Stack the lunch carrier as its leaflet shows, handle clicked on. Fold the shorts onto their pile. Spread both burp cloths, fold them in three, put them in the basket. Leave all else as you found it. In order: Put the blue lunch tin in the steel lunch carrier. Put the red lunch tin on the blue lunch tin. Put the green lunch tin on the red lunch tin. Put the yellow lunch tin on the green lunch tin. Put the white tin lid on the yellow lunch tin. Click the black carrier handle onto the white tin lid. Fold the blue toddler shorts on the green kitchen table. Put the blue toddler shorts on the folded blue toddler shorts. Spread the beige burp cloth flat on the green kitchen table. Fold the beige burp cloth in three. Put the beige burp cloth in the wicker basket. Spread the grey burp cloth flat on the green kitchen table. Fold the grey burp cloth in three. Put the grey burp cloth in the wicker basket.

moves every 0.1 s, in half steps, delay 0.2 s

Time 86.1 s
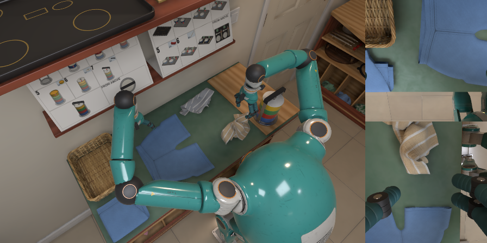C557 R561726408500600500555500416054t500464645i512535646m488535646e625683443 L443719370501600499584500555126t500575645i512426647m488426647e448692303

B496538500
B495538500
B495537500
B495536500
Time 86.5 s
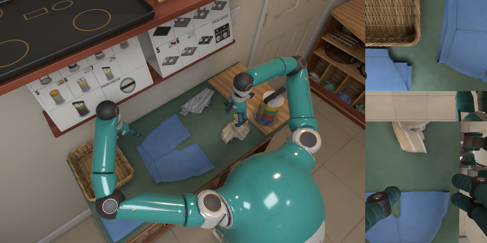C557 R548726397500600500554500416054t500464645i512535646m488535646e612683432 L430719359501600499584500555126t500575645i512426647m488426647e435692292

B496535500
B496533500
B496531500
B496529500
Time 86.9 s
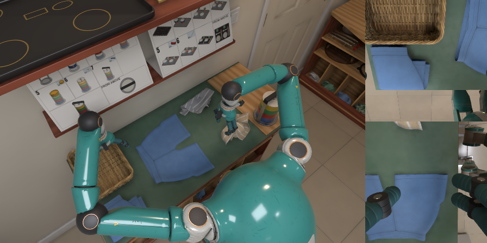C557 R536726386500600500555500416054t500464645i512535646m488535646e600683422 L418719349501600499584500555126t500575645i512426647m488426647e423692282

B496528500
B497526500
B497523500
B498520500
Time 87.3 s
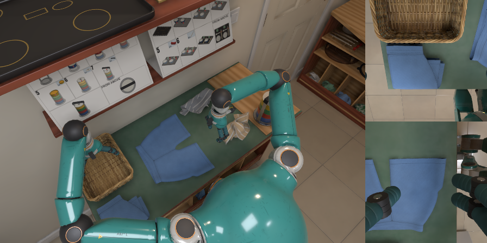C557 R527726378500600500555500416054t500464645i512535646m488535646e591683414 L409719340501600499584500555126t500575645i512426647m488426647e414692274

B498518500
B498515500
B498512500
B499509500
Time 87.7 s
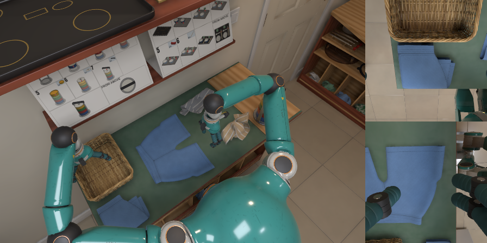C557 R521726373500600500554500416054t500464645i512535646m488535646e584683409 L403719335501600499584500555126t500575645i512426647m488426647e408692269

B499507500
B500504500
hold
hold
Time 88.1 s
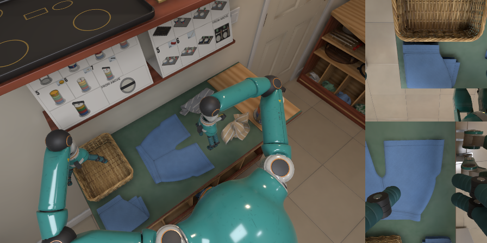C557 R518726371500600500555500416054t500464645i512535646m488535646e582683407 L400719333501600499584500555126t500575645i512426647m488426647e405692267

hold
hold
hold
R492514512 L515514511500486500500t500493500i500507500m500507500
